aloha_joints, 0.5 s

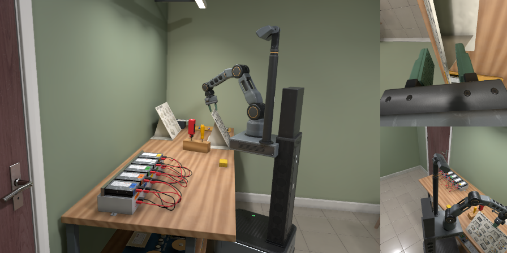R joints 17 26 92 -11 75 -125, 474 -160 268, -26 -11 -96, 89 37 -28, 37. Torso joints 548. Base. Camera -533 1934 598, 49 -85 -20, -86 -51 3
[0.293, 0.458, 1.610, -0.187, 1.304, -2.188, 0.39, 0.548, 0.000, 0.000, 0.000]

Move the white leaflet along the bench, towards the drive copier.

[0.254, 0.590, 1.561, -0.312, 1.430, -2.101, 0.36, 0.548, 0.000, 0.000, 0.000]
